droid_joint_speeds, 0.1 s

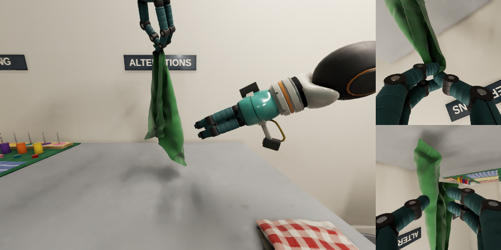R joints 66 70 -53 129 47 -30 -58, 494 -44 952, 50 75 -44, -83 55 -1, 23, tips 0 -21 145, 12 19 147, -12 20 147. L joints 152 58 -105 104 -92 68 135, 577 79 1169, 68 0 -73, 41 83 38, 0, tips 0 2 142, 12 -6 146, -12 -1 144. Torso joints 430. Base. Head 0 12. Camera 196 0 1020, 98 0 -20, 0 -100 0

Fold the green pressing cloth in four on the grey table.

[-0.25, -0.78, 0.27, 0.23, -1.14, -1.08, 0.75, 0.81, 0.000, 0.000, 0.000, 0.000, 0.000, 0.000, 0.000, 0.000, 0.000, 0.00, 0.00, 0.00, 0.00, 0.00, 0.00, 0.00, 1.00, 0.000, 0.000, 0.000, 0.000, 0.000, 0.000, 0.000, 0.000, 0.000, 0.000, 0.000, 0.000, 0.00, 0.00, 0.00]
